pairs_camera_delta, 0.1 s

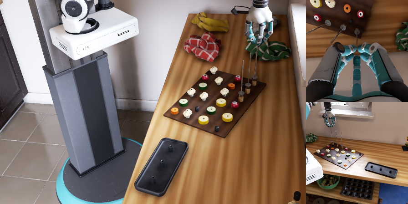R 428 -255 1550, 9 81 59, 95 -25 20, 16, tips 0 -16 147, 15 -5 147, 9 13 146, -9 13 146, -15 -5 147. Base. Camera 1797, -8 -80 -59

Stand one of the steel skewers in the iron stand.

position x=+2 y=+15 z=+10 grip=+1 thumb thumb_x=+0 thumb_y=+1 thumb_z=+0 index index_x=+0 index_y=+0 index_z=+0 middle middle_x=+0 middle_y=+0 middle_z=+0 ring ring_x=+0 ring_y=+0 ring_z=+0 little little_x=+0 little_y=+0 little_z=+0 | base forward=+0 left=+0 turn_left=+0.0
